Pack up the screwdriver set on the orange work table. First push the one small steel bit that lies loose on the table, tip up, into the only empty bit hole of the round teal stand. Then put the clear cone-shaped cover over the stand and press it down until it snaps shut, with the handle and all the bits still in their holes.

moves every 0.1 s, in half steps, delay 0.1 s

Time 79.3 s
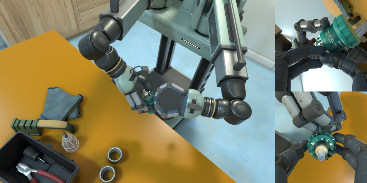C551 R515615334564576485477500403039t500471646i512528647m488528647e484570367 L518607332403504523487572432000t500506629i512496630m488496630e580599342

Lt500501500i500501500m500501500
Lt500502500i500498500m500498500
Lt500505500i500495500m500495500
Lt500507500i500492500m500493500
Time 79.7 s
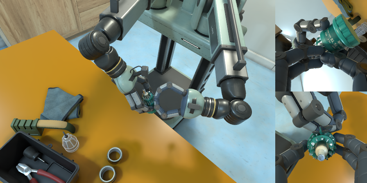C551 R515615334564576485477500403039t500471646i512528647m488528647e484570367 L518607332403504523487572432000t500508629i512495631m488496630e580599342

Lt500507500i500493500
Lt500506500i500496500m500496501
Lt500505501
L501498502t500506501i500498500m500496501
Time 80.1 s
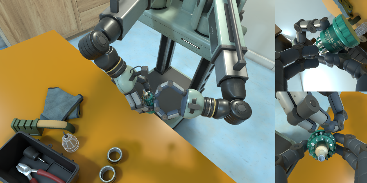C551 R515615334564576485477500403039t500471646i512528647m488528647e484570367 L518607332403504523487572431008t500514629i512488631m488489630e580599342

L503496501m500497500
L513494499t500505501
L527488494
L546484490t500500501
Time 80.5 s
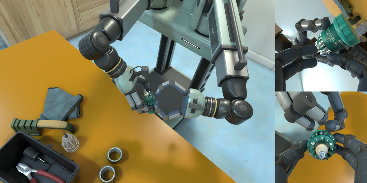C551 R515615334564576485477500403039t500471646i512528647m488528647e484570367 L519607332403504523487572431015t500519629i512486631m488486630e581599342

L560478486t500497500
L564476485t500496500
L562476486
L547482491t500498500
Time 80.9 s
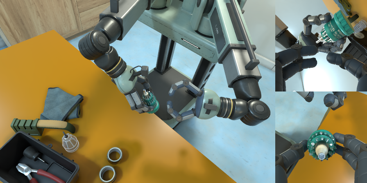C551 R515615334564575485477500403039t500471646i512528647m488528647e484570367 L529603329403504523487572431013t500517630i512486631m488486630e588597340

L526488495
L509494499
hold
hold
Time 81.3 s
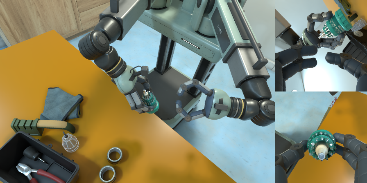C551 R515615334564576485477500403039t500471646i512528647m488528647e484570367 L534602328403504523487572431012t500515630i512486631m488486630e593595339

hold
hold
L521498484507496493500t500506500i500494500m500494500
R502498499500502500500 L545496466516490485500t500514501i500486500m500486500
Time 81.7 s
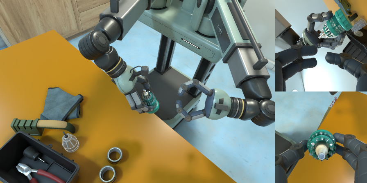C551 R515615334564576485477500403039t500471646i512528647m488528647e484570367 L534602328403504523487572432012t500515630i512486631m488486630e593595339

R511506491502510506500 L573494444528484477500
R525516479503522512500 L591494430535478473500
R539528468507536519500 L605494419545474466500
R550536459510546522500 L609494414552470462500
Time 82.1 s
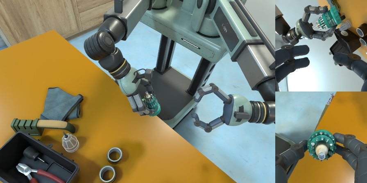C551 R517617331559578481469500405039t500471646i512528647m488528647e487570367 L547601318402514515504583444038t500529631i512473631m488473631e602591335

R556542450512554526500 L589496424565470456500t500500499
R559546443515558526500 L563500438574470453500
R555554446515560524500 L533502455580470451500
R548562453516556521500 L513504468580468451500
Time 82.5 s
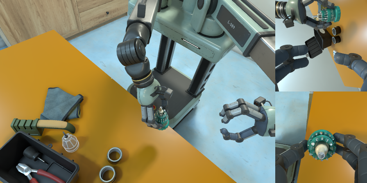C551 R526625322539588472441501419039t500471646i512528647m488528647e504572365 L562602305407536508534593483040t500529630i512472631m488472631e613581326

R533570467512548516500 L501504476579464449500
R520574480509540511500 L498506478576460449500
R509570492506530506500 L498506478574454448500
R503562498504524502500 L498506478571450447500
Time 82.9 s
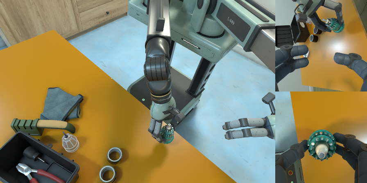C551 R532638316523593470421500439039t500471646i512528647m488528647e519579360 L563604300419558511558574534040t500529630i512472631m488472631e610571319

R501548502503518501500 L498506478565444446500
R499534503501512502500 L498506478563440446500
R499518503501506502500 L498506478558436446500
Rt500508498i500493499m500492498 L498506478554432447500
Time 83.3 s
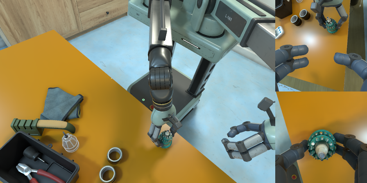C551 R532646316518594470415500448039t500471646i512528647m488528647e522587359 L563606296437576514557533576040t500529630i512472631m488472631e601563313

Rt500503500i500498500m500497500 L496506479548430445500
R498500501t500499500i500501500m500501500 L496506479544426446500
Rt500497500i500503500m500503500 L496508479538424447500
Rt500495500i500505500m500505500 L496508479533424448500
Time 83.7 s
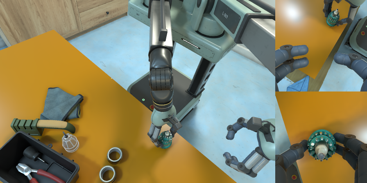C551 R532647316518594470415500448042t500470646i512529647m488529647e523588360 L564608292457589516523494597040t500529630i512472631m488472631e591558308

Rt500490500i500511500m500511500 L496508479525428451500
R498492501t500494500i500505500m500506500 L495506482520434454500
R498468501t500487500i500513500m500513500 L497504485513440461500
R497438502500502500500i500509500 L497502488510448467500
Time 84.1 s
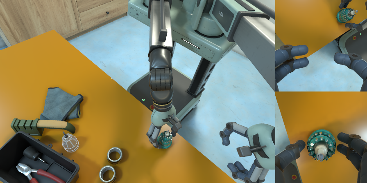C551 R532646316518594470415500448057t500462646i512537647m488537647e523588359 L564610288478596517477478595040t500529630i512472631m488472631e580555303

R489404509500506500500 L498502489506458472500
R474388519500510500500 L495502496505468478500
R442398542500524500500 L483508514503480486500
R412422566498536501500 L465514534
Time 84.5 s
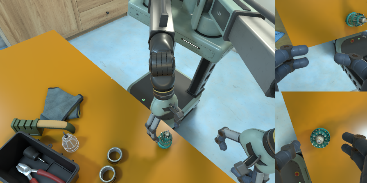C551 R529631318517594469413500451075t500453646i512545647m488545647e522576361 L564611287489598517452480585040t500529630i512472631m488472631e574555301

R388442584498546501500 L446520556
R380452591497552499500 L434524571
R377456590497554499500 L424528582
R377458590497554499500 L424530585
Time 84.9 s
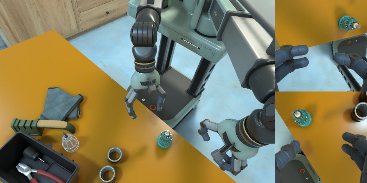C551 R511621332508593465403499477075t500453646i512545647m488545647e512567375 L555615296490598516449481584040t500529630i512472631m488472631e566558309

R377458590496554500500 L426530581
R381458588496554500500 L430526576
R389460583494552502500 L438522566
R398464575496548500500 L447520558
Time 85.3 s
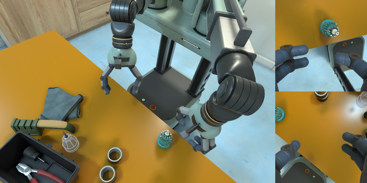C551 R489614347496592462400500509075t500453646i512545647m488545647e500562392 L542620310490598516449481584040t500529630i512472631m488472631e556563322

R412468566496542500500 L456516547
R422472557497536502500 L466512536
R439478546497528502500 L477506524
R452482536497522502500
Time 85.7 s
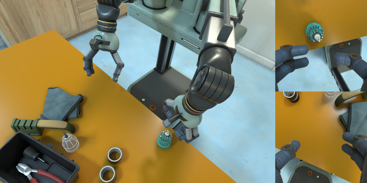C551 R474608358486591461406500534075t500453646i512545647m488545647e493558403 L535623318490598516449481584040t500529630i512472631m488472631e550565330

R471488521498514501500
R485494510
hold
hold
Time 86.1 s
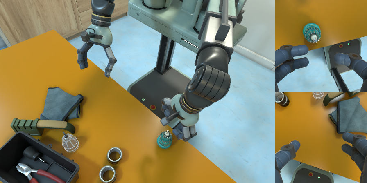C551 R469607362482591461409500541075t500453646i512545647m488545647e490557407 L534623318490598517449481584040t500529630i512472631m488472631e549566331

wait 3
L502498499
R500500500
hold
hold
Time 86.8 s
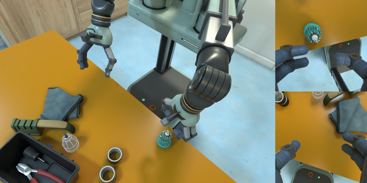C551 R469607361482591462409500541075t500453646i512545647m488545647e490557407 L534623318490598517449481584040t500529630i512472631m488472631e549566331

hold
R501498502 L499516503
L499534503
L498550501
L500552500
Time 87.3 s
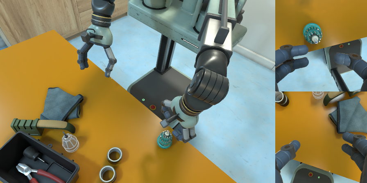C551 R469607362482591462409500541075t500453646i512545647m488545647e490557407 L534627318490598517449481584040t500529630i512472631m488472631e549568331

L500550500
L500544500
L498530501
hold
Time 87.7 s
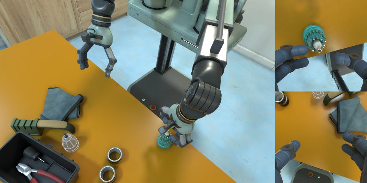C551 R469607361482591462409500541075t500453646i512545647m488545647e490557407 L534635318490598517449481584040t500529630i512472631m488472631e549575331

hold
L500498500
hold
L500498500
L500502500
L498508501
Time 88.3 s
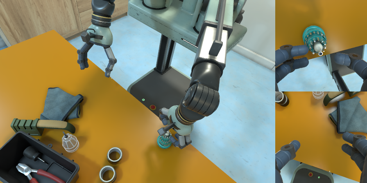C551 R469607361482591462409500541075t500453646i512545647m488545647e490557407 L534637318490598517449481584040t500529630i512472631m488472631e549577331

L498512501
L498512501
L498510501
L500510500
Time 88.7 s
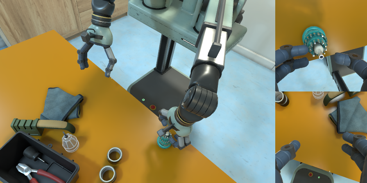C551 R469607361482591462409500541075t500453646i512545647m488545647e490557407 L534639318490598517449481584040t500529630i512472631m488472631e549579331

L500510500
L500510500
L501512502
L499512503
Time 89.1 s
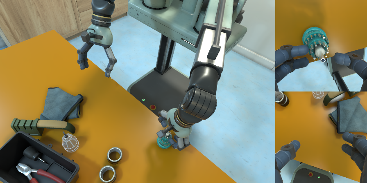C551 R469607362482591462409500541075t500453646i512545647m488545647e490557407 L534641318490598517449481584039t500529630i512473630m488472631e549580331

Li500499501
L498506501i500498502
Li500497503
hold
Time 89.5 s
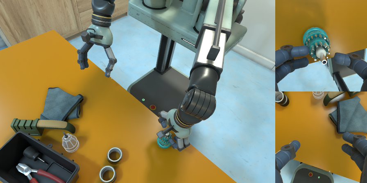C551 R469607362482591462409500541075t500453646i512545647m488545647e490557407 L534641318490598516449481584039t500529630i512474628m488472631e549581331

Li500496504
hold
Li500495504
Li500495505
Li500494505
hold
Li500494505
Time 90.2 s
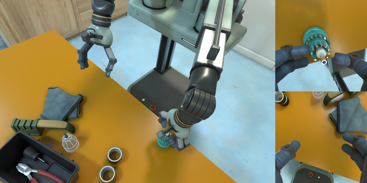C551 R469607362482591462409500541075t500453646i512545647m488545647e490557407 L534641318490598516449481584039t500529630i512474629m488472631e549581332

Li500494505
Li500493505
hold
Li500493506
hold
Li500492506
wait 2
R482500521500506500500 L498480501i500491505
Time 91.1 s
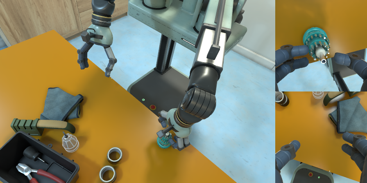C551 R469607362482591461409500541075t500453646i512545647m488545647e490557407 L534641318490598516449482584039t500529630i512473630m488472631e549581332

R464500544500510500500 L498450501
R442498573500516500500 L497412499
R431498592500520500500 L487390499497498499500i500503498
R426498600500522500500 L450400496491490497500i500506496
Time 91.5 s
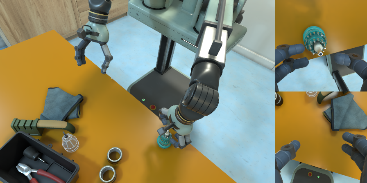C551 R464607368481591462411500545075t500453646i512545647m488545647e487557413 L534634318490598516449481584043t500529630i512465635m488472631e549575332

R428498596500522500500 L407428496481482493500i500507496
R434498585500520500500 L373460491474476493500
R443498574500518500500 L356482490471472495500
R453498561500516500500 L350492492471470499500
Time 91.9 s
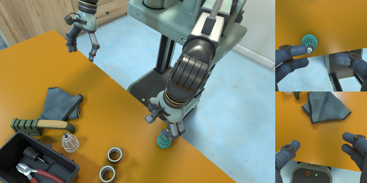C551 R452607384476590465417500556075t500453646i512545647m488545647e480557426 L521620317492600506442490581040t500529630i512471631m488472631e537563335

R464498547500512500500 L349496490470470505500
R478500528503508501500 L350498492469470508500
R490500514 L351498491472470511500
L351498491474468515500
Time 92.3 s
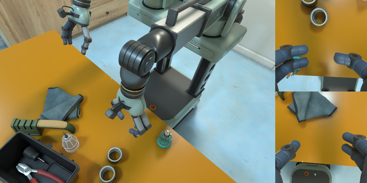C551 R445607393474591467422500562075t500453646i512545647m488545647e476557432 L495620314492599488428503570040t500529630i512472631m488472631e515562342

R500498500500500500500 L356498490475470516500
L364498492476472518500
L377498493479476518500
L394496494483478518500
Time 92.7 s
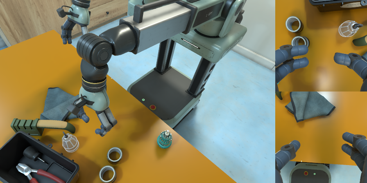C551 R445607393473591467422500563075t500453646i512545647m488545647e476557432 L470619312488595471416506555040t500529630i512472631m488472631e495564347

L411498495487482518500
L429498496490486514500
L446500497491490513500
L466498498
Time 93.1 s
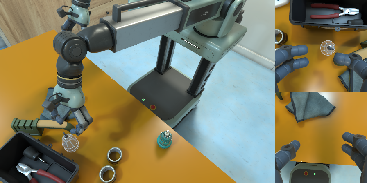C551 R445607393473591467422500563075t500453646i512545647m488545647e476557432 L453619311483591461410502544040t500529630i512472631m488472631e482566350

hold
R501498502 L496498500
hold
L500498500500498500500
hold
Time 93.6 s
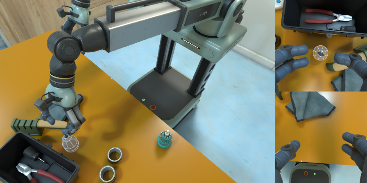C551 R445607394473591467422500563075t500453646i512545647m488545647e476557432 L448619311481589459409500542040t500529630i512472631m488472631e479567351

hold
hold
Lt500505506i500495505m500494506
Lt500518514i500481514m500480514
Lt500532516i500464516m500464516
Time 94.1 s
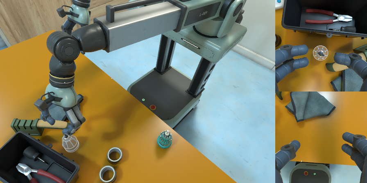C551 R445607394473591467422500563075t500453646i512545647m488545647e476557432 L448619311481589458409500541041t500530631i512471632m488471632e479567351

Lt500538510i500461510m500461510
Lt500527504
Lt500516500
Lt500507499i500495500m500496500
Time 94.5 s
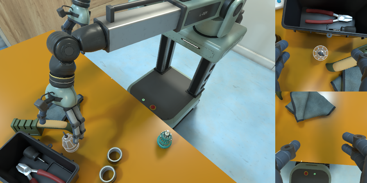C551 R445607394473591467422500563075t500453646i512545647m488545647e476557432 L448619311481589458409500541120t500568646i512431647m488430647e479567351

Li500498500
Lt500496499i500507500m500506500
L501502502t500488500i500512500m500512500
L501504502t500488500i500511500
L501510502t500490500i500511500m500510500
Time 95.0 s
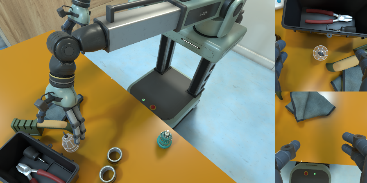C551 R445607394473591467422500563075t500453646i512545647m488545647e476557432 L448619311482589458409500541120t500569646i512433647m488432647e479567351

L501512502t500493500i500511500m500511500
L501516502t500495500i500511500m500511500
L499520503t500495500i500511500m500511500
L500524504t500494500i500511500m500511500
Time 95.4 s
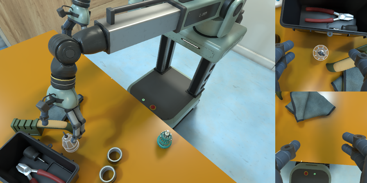C551 R445607394473591467422500563075t500453646i512545647m488545647e476557432 L449621311482589458409500541095t500558646i512446647m488446647e479569352

L500526504t500493500i500511500m500511500
L502528503t500492500i500504500m500510500
L502530503t500491500i500505500m500504500
L501534502t500491500i500504500m500503500
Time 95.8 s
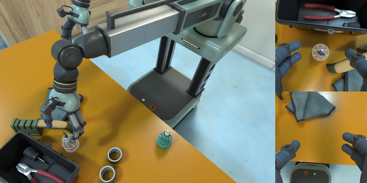C551 R445607394473591467422500563075t500453646i512545647m488545647e476557432 L449626311482589458409500541076t500551646i512457647m488458647e480573352

L501536502t500496500i500500499m500500499
L500540500t500501500i500503500m500505500
L500540500t500497500i500501500m500501500
L500540500t500498499i500503500m500502500
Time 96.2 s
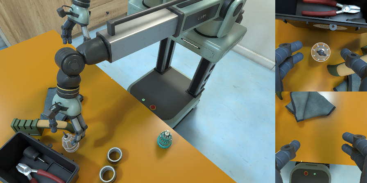C551 R445607394473591467422500563075t500453646i512545647m488545647e476557432 L449633312482589458409500541067t500544646i512459646m488460646e480578352

L500538500t500493499i500504499m500503499
L500536500t500500499i500501500m500500499
L500534500t500499500i500499500m500499500
L501528502
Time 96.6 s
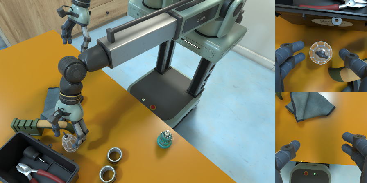C551 R445607394473591467422500563075t500453646i512545647m488545647e476557432 L449640311482589458409500541060t500540645i512463646m488464646e480584352

L501520502
Lt500499500
L500504500m500499500
hold
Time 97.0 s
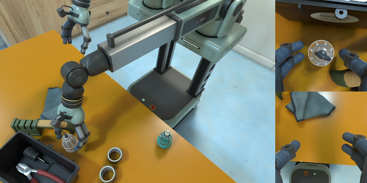C551 R445607394473591467422500563075t500453646i512545647m488545647e476557432 L449644312482589458409500541062t500541645i512461646m488462646e480588352

hold
Lt500495500i500505500m500505500
hold
Lt500495500i500505500
Lt500495500i500505500m500505500
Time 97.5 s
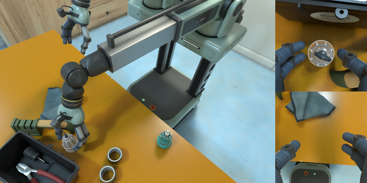C551 R445607394473591467422500563075t500453646i512545647m488545647e476557432 L449644312482589458409500541055t500537645i512465646m488465646e480588352

Lt500495500i500505500m500505500
Lt500495500i500505500m500505500
Lt500495500i500505500m500505500
Lt500499500i500505500m500501500
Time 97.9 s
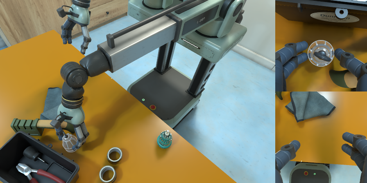C551 R445607394473591467422500563075t500453646i512545647m488545647e476557432 L449644312482589458409500541045t500532645i512470647m488469647e480588352

Lt500501500i500505500
Li500505500
Li500505500
Lt500498500i500501500m500501500
Lt500494499i500502499m500504499
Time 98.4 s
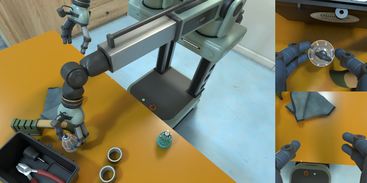C551 R445607394473591467422500563075t500453646i512545647m488545647e476557432 L449644312481589458409500541044t500533645i512475647m488470647e480588352

Lt500490498i500504499m500506499
Lt500490498i500506498m500507499
Li500507498m500507499
hold
hold
